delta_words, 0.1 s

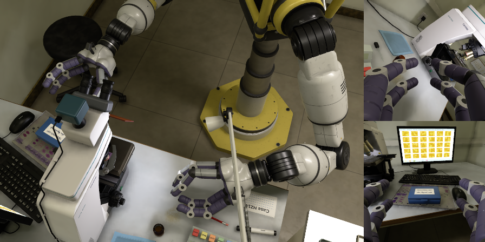R -436 1147 800, -49 17 -85, -86 0 50, 181, tips 29 -103 235, 29 103 235, -29 103 235, -29 -102 235. L -11 1144 404, -94 28 -18, -33 -69 64, 31, tips 29 29 234, 29 -28 234, -29 -29 234, -29 29 235. Camera 1274, -1 86 51, 100 1 0

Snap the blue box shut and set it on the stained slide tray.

done
